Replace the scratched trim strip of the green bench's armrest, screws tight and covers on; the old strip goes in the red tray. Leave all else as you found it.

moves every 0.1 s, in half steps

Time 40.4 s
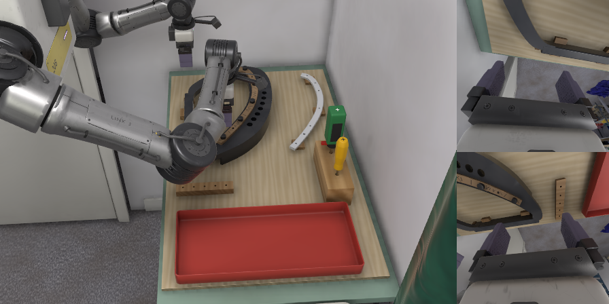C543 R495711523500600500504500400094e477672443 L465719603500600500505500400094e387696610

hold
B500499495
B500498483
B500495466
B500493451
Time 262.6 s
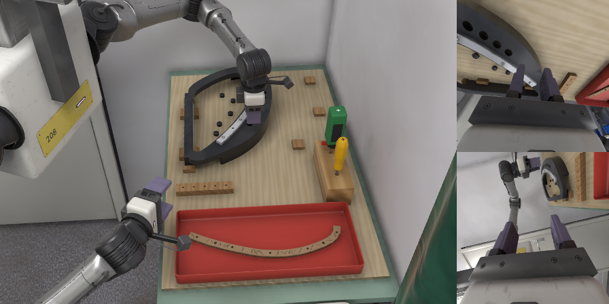C543 R463704446537514592495599487060e379722363 L513732542500600500505500400030e474674611

L410534554
L410532554
L412534552
L423544546
L439556536
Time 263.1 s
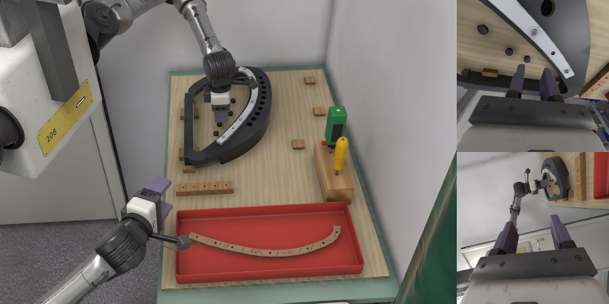C543 R463704447537514592495599487060e379722363 L490743556500600500505500400030e458666623

L464564520
L489562506
L500538500
hold
hold
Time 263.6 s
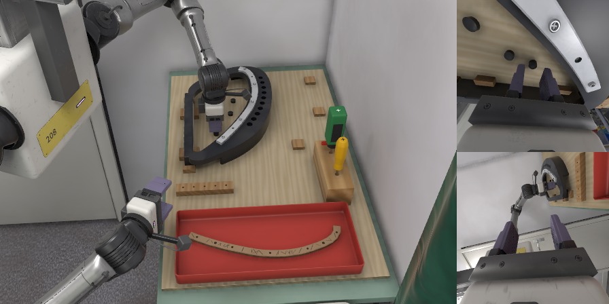C543 R463704446537514592495599487060e379722363 L487753557500600500505500400030e457669623

hold
hold
L502500498
L502508500
L502522500
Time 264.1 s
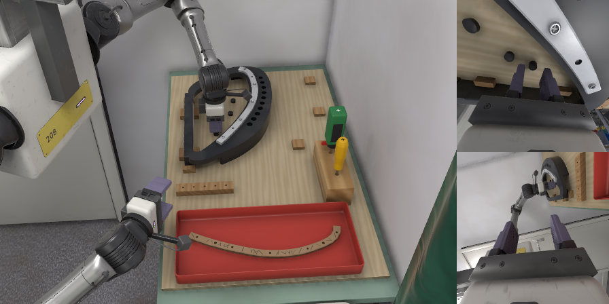C543 R463704446537514592495599487060e379722363 L487755558500600500505500400030e457669623

L500532498
L500534498
L500526500
L500512502
hold
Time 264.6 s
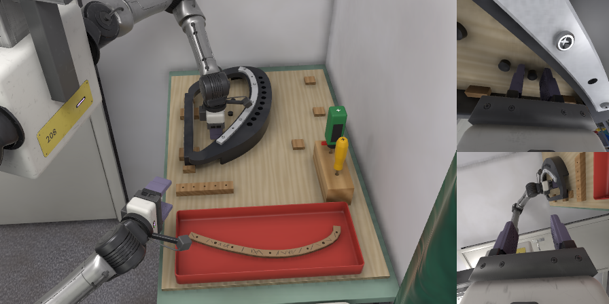C543 R463704446537514592495599487060e379722363 L487761557500600500505500400030e459673621

L500500500
L500500500500500500470
hold
hold
hold
hold
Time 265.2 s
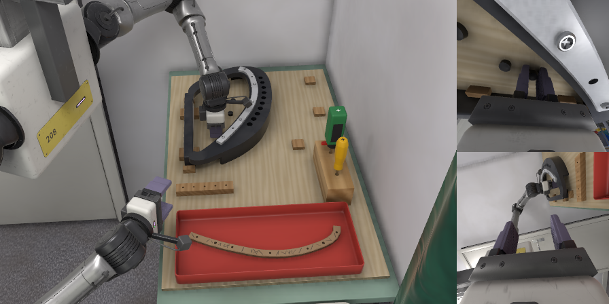C543 R463704446537514592495599487060e379722363 L488761557500600500505500400016e459673621

hold
hold
hold
L500472500
L500444500
L500420498
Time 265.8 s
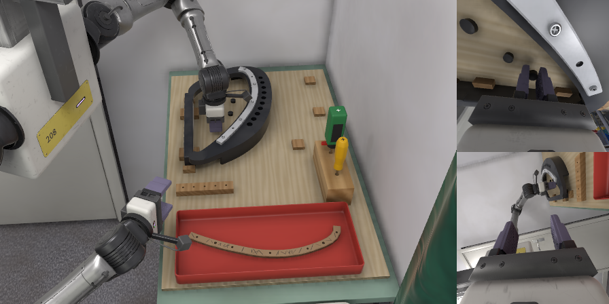C543 R463704446537514592495599487060e379722363 L487753557500600500505500400016e457670623

L501410492
L511424461
L520450430e545526471
L527474413e564544456
L526490417e565544450
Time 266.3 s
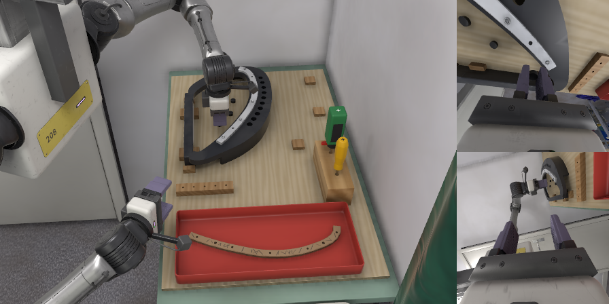C543 R463704446537514592495599487060e379722363 L492738543500600500505500400016e464670619

L517508448e543536461
L510520477
L503516494
hold
L500500500
hold
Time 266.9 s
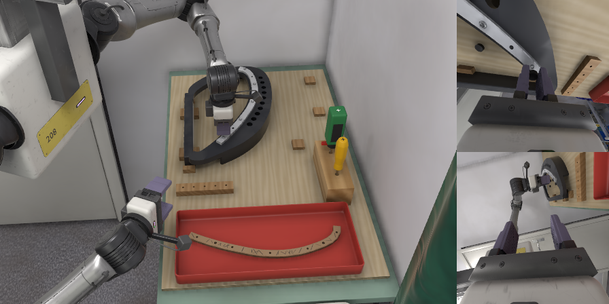C543 R463704446537514592495599487060e379722363 L494740537500600500505500400016e470676613

L500504500
L498516502
L498528502
L498526500
L500518500500500500510
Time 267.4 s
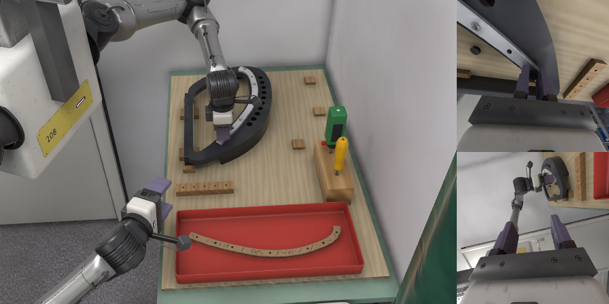C543 R463704446537514592495599487060e379722363 L493745538500600500505500400016e470678613

L500510500500500500507
hold
hold
hold
hold
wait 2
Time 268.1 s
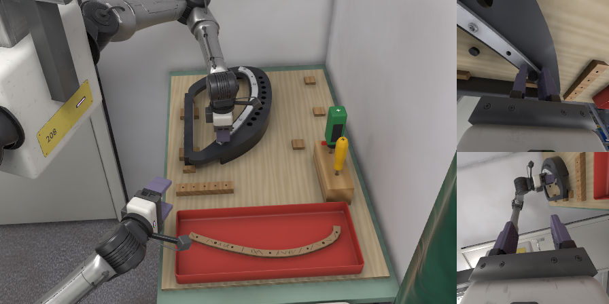C543 R463704446537514592495599487060e379722363 L493746538500600500505500400023e470678613

L500484500
L500472500
L500478500
hold
hold
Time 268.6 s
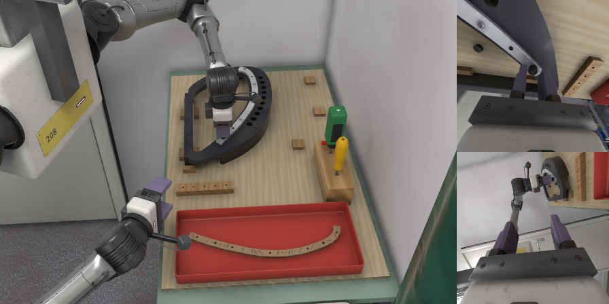C543 R463704446537514592495599487060e379722363 L493742538500600500505500400023e470677613

L500500500500500500485
hold
hold
hold
hold
hold
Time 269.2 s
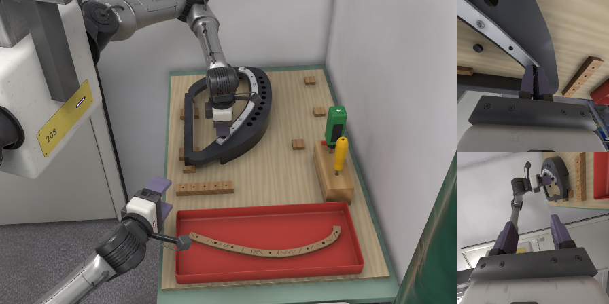C543 R463704446537514592495599487060e379722363 L493742538500600500505500400005e470677613

L500502500
L498512500
L498524500
L496530501
L494534501
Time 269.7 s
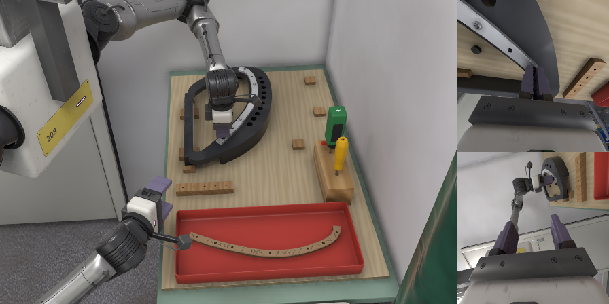C543 R463704447537514592495599487060e379721363 L493744538501600500505500400005e470677613

L492536501
hold
hold
hold
hold
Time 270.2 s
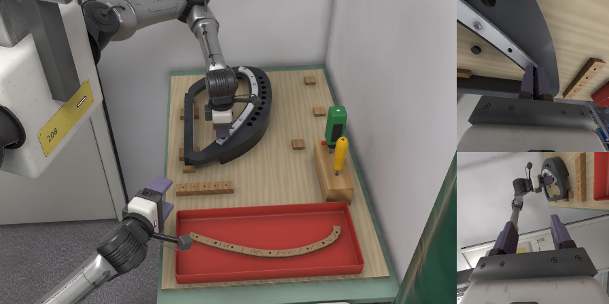C543 R463704447537514592495599487060e379722363 L493744538501600499505499400005e469677613

hold
hold
hold
hold
hold
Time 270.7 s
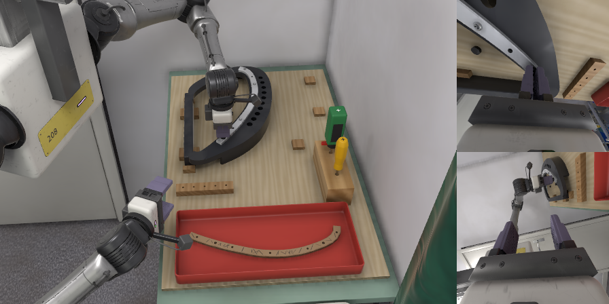C543 R463704447537514592495599487060e379722363 L493744538501600499505499400005e469677613

L494526499
L496516499
L498506500
L500496502500500502524
L497488516
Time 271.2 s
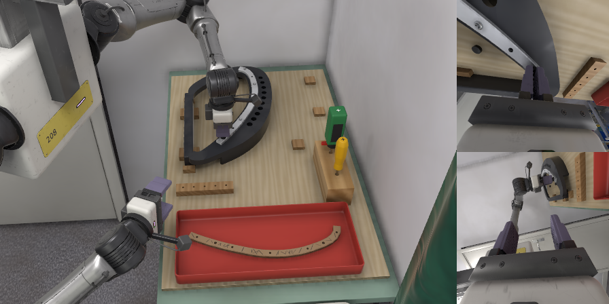C543 R463704446537514592495599487060e379722363 L493743538500600500505500400005e469677614

L498484538
L495490566
L490496585
L488500595
L489506591
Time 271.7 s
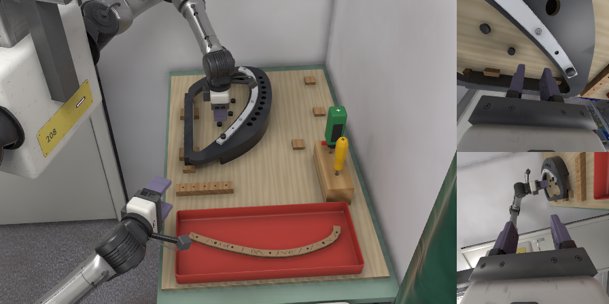C543 R463704446537514592495599487060e379722363 L491742559500600500505500400029e457665624

L491524576
L494542558
L497552530
L499552508
L500534498
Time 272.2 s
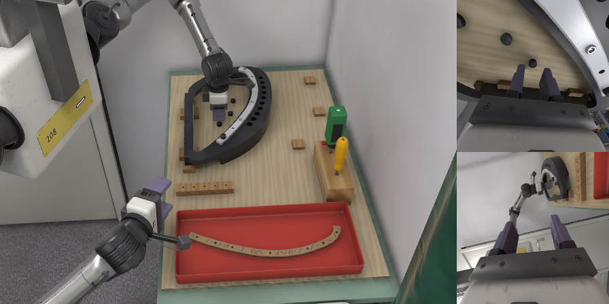C543 R463704446537514592495599487060e379722363 L490753569499600500505500400029e452661626

hold
hold
hold
L500514500
L500528500
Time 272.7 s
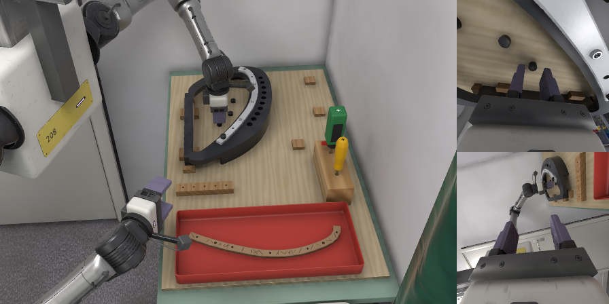C543 R463704446537514592495599487060e379722363 L490755569500600500505500400029e453663626

L500534500
L500532502
L500520502
hold
L500500500
L500500500500500500470
hold
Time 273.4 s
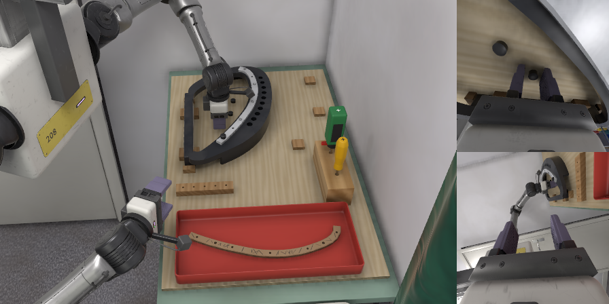C543 R463704446537514592495599487060e379722363 L490761569500600500505500400029e454666625

hold
hold
hold
hold
hold
hold
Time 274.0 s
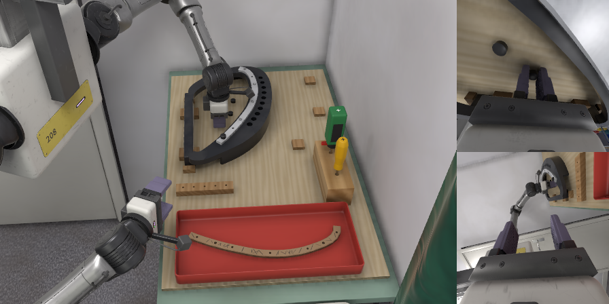C543 R463704446537514592495599487060e379722363 L490761569500600500505500400016e454666625

L500474500
L500444500
L502422500
L509412495
L532426479
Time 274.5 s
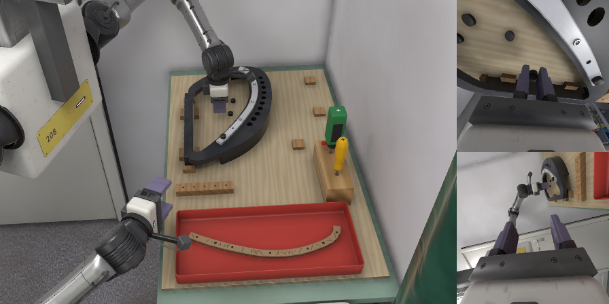C543 R463704447537514592495599487060e379722363 L491743568500600500505500400016e450658627

L557448461
L571472451
L567490453
L544508469
L520520487
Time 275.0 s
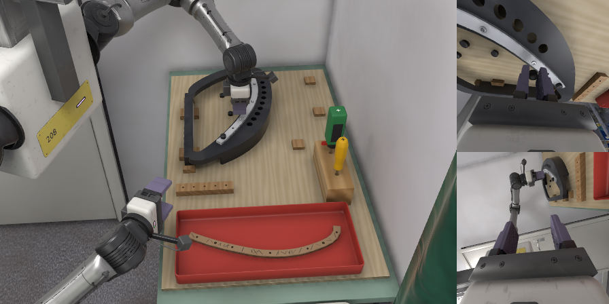C543 R463704446537514592495599487060e379722363 L506739558499600500505500400016e460667621

L507516497e509502495
hold
hold
hold
L498516500
